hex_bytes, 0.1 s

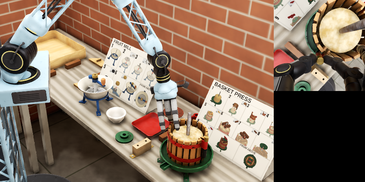R 156 1011 1416, 23 97 -12, -15 -8 -98, 11, tips 0 -17 175, 30 95 176, 0 17 177, -30 95 176. Base. Camera 1218, 0 53 85, 100 0 0

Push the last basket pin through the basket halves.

8028007FA800800800FFF8007A0827800800800800893847800800800800800800
